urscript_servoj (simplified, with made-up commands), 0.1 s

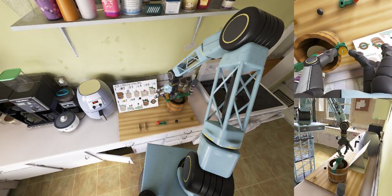R joints 11 42 25 114 -30 30 -54, 652 102 220, 1 3 -100, 3 100 3, 33, tips 0 -29 175, 30 114 164, 0 27 178, -30 119 162. Torso joints 743. Camera 14 213 1027, 60 8 -80, 13 -99 0
servoj([0.1948, 0.7251, 0.4376, 1.9878, -0.5229, 0.5234, -0.9376])
rq_move(199)
set_thumb([0.000, -0.029, 0.175])
set_index([0.030, 0.114, 0.164])
set_middle([0.000, 0.027, 0.178])
set_ring([-0.030, 0.119, 0.162])
set_torso([0.743])

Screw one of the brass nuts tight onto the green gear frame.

servoj([0.2636, 0.7534, 0.5256, 1.9792, -0.6180, 0.5672, -1.2108])
set_thumb([0.000, -0.030, 0.176])
set_index([0.030, 0.122, 0.159])
set_ring([-0.030, 0.124, 0.158])
